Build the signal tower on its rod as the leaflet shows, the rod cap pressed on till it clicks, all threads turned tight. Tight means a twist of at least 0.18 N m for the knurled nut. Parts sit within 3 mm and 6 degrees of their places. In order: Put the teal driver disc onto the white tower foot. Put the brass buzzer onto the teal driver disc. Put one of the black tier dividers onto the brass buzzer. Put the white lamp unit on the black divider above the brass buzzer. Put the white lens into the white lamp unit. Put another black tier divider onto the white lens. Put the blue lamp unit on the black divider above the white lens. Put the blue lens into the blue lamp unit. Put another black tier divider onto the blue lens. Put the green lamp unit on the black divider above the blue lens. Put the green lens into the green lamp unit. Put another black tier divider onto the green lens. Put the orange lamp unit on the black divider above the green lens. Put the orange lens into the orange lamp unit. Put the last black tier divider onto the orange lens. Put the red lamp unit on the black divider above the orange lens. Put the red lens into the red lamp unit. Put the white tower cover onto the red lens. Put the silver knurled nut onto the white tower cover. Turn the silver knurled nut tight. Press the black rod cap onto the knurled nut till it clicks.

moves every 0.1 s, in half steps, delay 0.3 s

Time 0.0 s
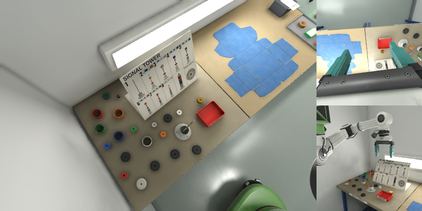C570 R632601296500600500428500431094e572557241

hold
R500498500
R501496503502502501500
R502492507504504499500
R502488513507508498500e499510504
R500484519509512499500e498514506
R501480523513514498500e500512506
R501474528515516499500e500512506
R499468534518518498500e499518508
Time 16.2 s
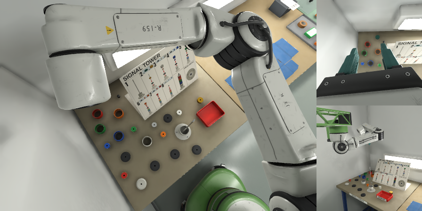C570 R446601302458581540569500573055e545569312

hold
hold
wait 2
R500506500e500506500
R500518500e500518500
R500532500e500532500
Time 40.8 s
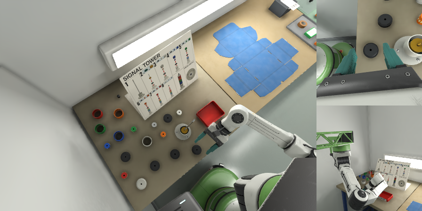C570 R557700267449570451431500572065e654656247

R482542484
R482544484503500499500
R485536487
R491522490500500500480
R496512494
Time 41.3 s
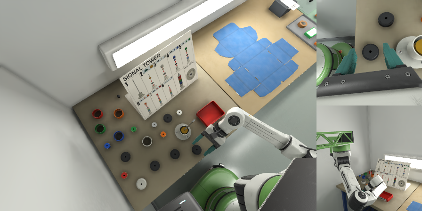C570 R555706265449570451431500572065e653659247

hold
hold
R500500500
hold
hold
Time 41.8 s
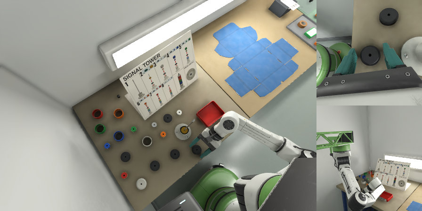C570 R553711263449571451431500572061e652662247

hold
R500500500500500500496
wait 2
R502482501
R503462503e506488502
R504434506e510478508
R506410508
R509396511
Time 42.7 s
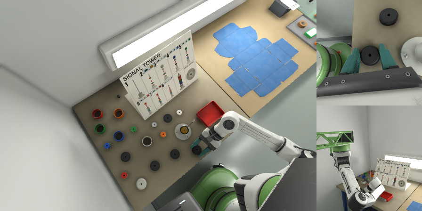C570 R553710263449571451431500572048e652661247

R508390513
R503388516
R498388518
R490390522
R482390523
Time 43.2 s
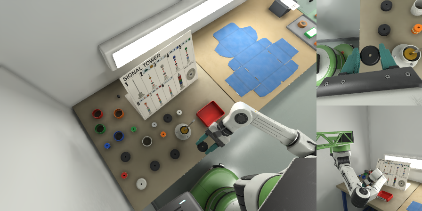C570 R555687266449571451431500572048e655651252

R473390523
R468394525
R461402535
R455416546
R446448554e458454570
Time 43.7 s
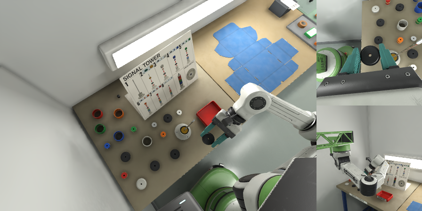C570 R552658271450571451431500572048e655634265

R444478555
R454496544
R470502528
R487506513
R496504505
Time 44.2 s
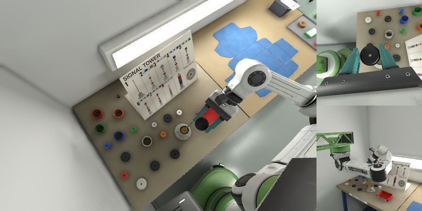C570 R540641283450571451430501572048e644621284

hold
R500500500
hold
R500506500
R500512500500502500500
R500514500
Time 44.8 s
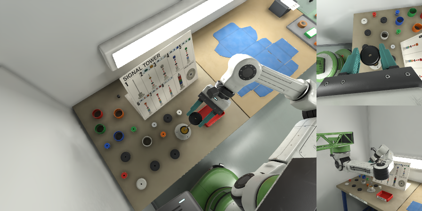C570 R536642287449571451431500572048e641621288

R501516498
R501526498
R500538500
R500556500
R500576500
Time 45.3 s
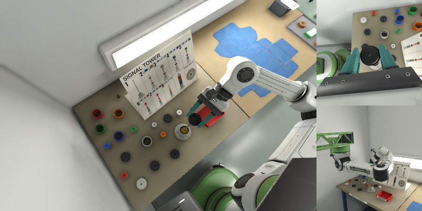C570 R536645287449571451431500573048e642623287

R502592501e502548488
R502604501
R502608501
R500608500
R500600500
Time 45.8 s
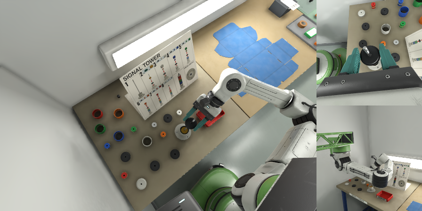C570 R536664287449570451431500573048e642634285

R500592500
R502574501
R502556501
R500536500
R500524500501500498516
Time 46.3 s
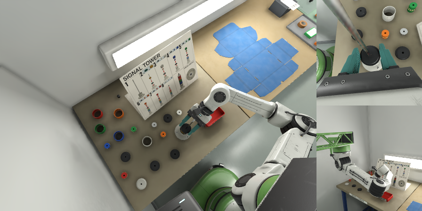C570 R536691287449570451431500573048e641649281

R500510500
hold
hold
hold
hold
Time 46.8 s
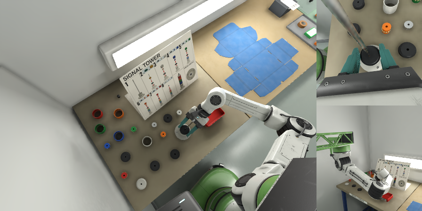C570 R536699287449571451431501573048e640654279

hold
hold
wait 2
R509496510
R520490522
R536484537
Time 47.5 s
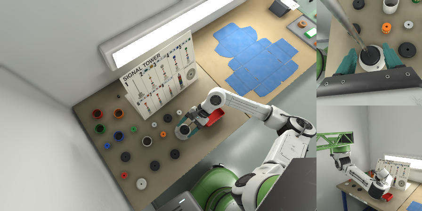C570 R536699287449571451431501573064e640654279

R542480550
R534484556
R518492559502500501479
R495504564
R476510570499500502500
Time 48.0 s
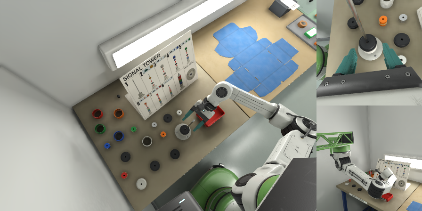C570 R544695295449571451431501573064e642651278

R465514566
R463514555
R470510540
R480506527
R492502512
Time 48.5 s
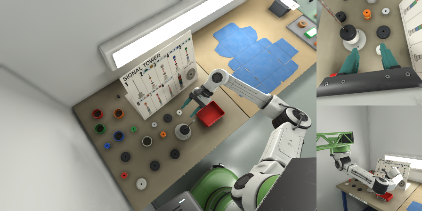C570 R540697312449570451431500572048e635650288

R497500503
hold
R500500500
R499502497
R494516494
R487530487
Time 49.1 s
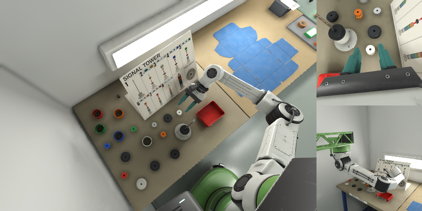C570 R536698317448571451431500573043e629651293

R482540484500498500500
R482542484
R485536487
R491524490500500500480
R496512494
